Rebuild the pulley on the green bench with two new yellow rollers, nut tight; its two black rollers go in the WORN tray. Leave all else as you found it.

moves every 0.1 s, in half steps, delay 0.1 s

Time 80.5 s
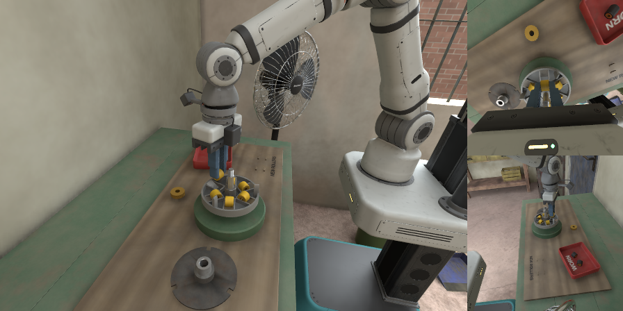C530 R497576356500600500554500584016e577479386

R500506497
R500514497
R500524497
R500528500
R500528500
R500522500
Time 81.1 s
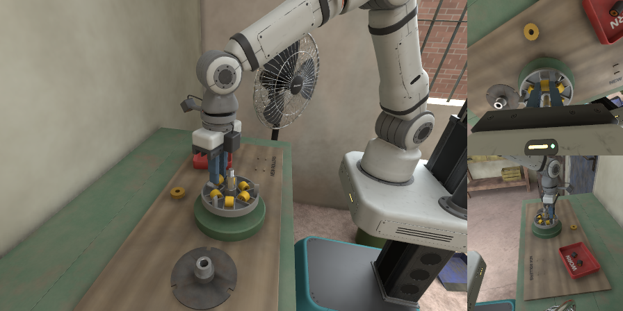C530 R497581355500600500554500584016e575480385

R500514500498498501500
R500506500
R501502502500500500500
hold
hold
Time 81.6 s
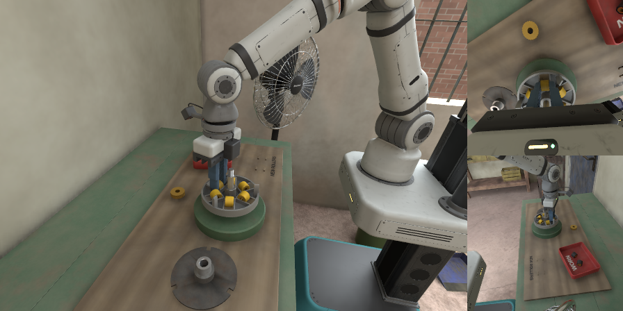C530 R497584356500600500554500584016e574481385

R500500500500500500510
R500500500500500500506
hold
hold
hold
hold
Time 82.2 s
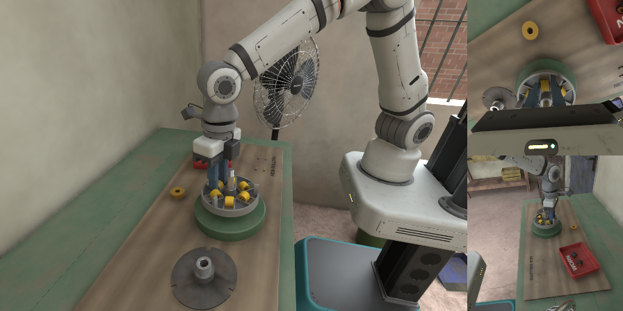C530 R497584356500600500554500584022e574481384

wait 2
R500488500
R500474500
R500452500
R501438494500498500523
R499430476500486500500
R497434452500472500500
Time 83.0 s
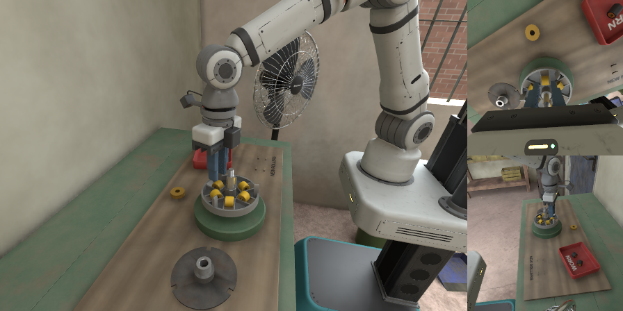C530 R497574355500600500553500585022e578479385

R495460426500464500500
R494490409500462500500
R493516400500462500500
R494528402500464500500
R493538408500464500500
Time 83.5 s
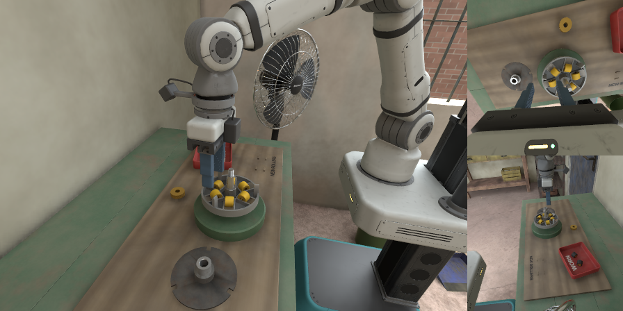C530 R496568337500600500526500596045e575483378

R493544410500464500500
R493552418498462501500
R496554428498462501500
R499552448498464501500
R498544467500466500500
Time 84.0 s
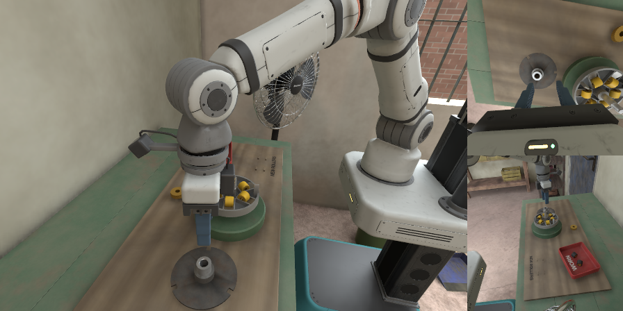C530 R494580315500600500494500600045e568494364

R499534486500478500500
R499524496
R498516501
R498508501
hold
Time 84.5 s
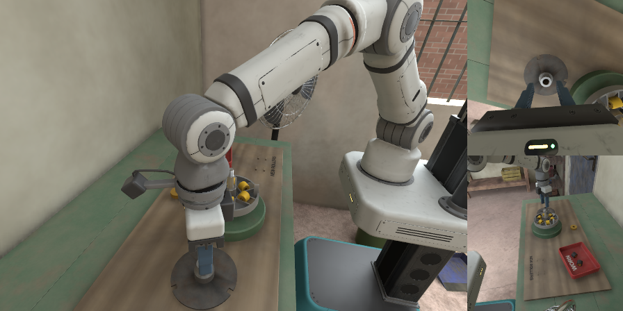C530 R494588311500600500478500597045e566499361

hold
hold
R501510502
R501522504
R501534504
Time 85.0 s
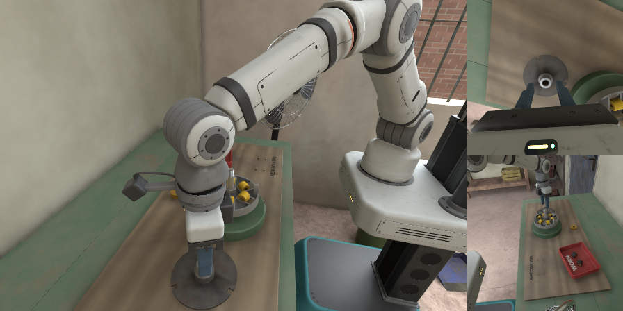C530 R494590311500600500478500598045e566499361

R500540503
R500540500
R499532498
R500520500
R502510499
